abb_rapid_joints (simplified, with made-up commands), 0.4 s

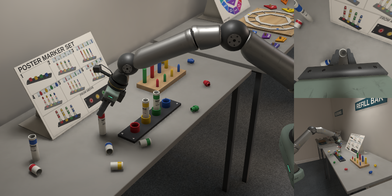R joints 5 49 3 65 -4 37 3, 805 -37 890, 49 -3 -87, -6 -100 0, 24. Torso joints 430. Base. Camera 529 1259 1712, 7 -86 -51, -100 -7 -1
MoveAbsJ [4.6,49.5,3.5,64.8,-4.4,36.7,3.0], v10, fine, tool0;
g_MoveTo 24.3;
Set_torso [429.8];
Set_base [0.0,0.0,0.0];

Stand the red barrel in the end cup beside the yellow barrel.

MoveAbsJ [-1.9,49.2,1.9,62.0,-7.6,31.4,4.2], v300, fine, tool0;
g_MoveTo 0.0;
Set_base [-0.1,-0.1,0.0];
